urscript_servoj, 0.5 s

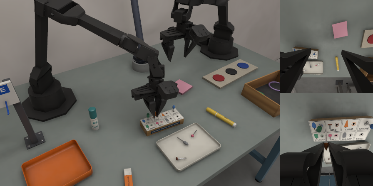R joints 49 18 96 -16 60 60, 394 -164 76, 26 -7 -96, 7 100 -5, 8. L joints 65 37 39 -1 103 64, 282 -3 200, 2 -1 -100, 1 100 -1, 66. Camera 842 -463 596, -69 37 -62, 48 88 -1
servoj([0.8513, 0.3214, 1.6676, -0.2828, 1.0430, 1.0457]) # right
rq_move(223) # right
servoj([1.1368, 0.6477, 0.6783, -0.0130, 1.7998, 1.1251]) # left
rq_move(0) # left

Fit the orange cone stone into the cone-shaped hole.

servoj([0.9704, 0.4108, 1.5216, -0.2630, 1.0989, 1.1385]) # right
rq_move(255) # right
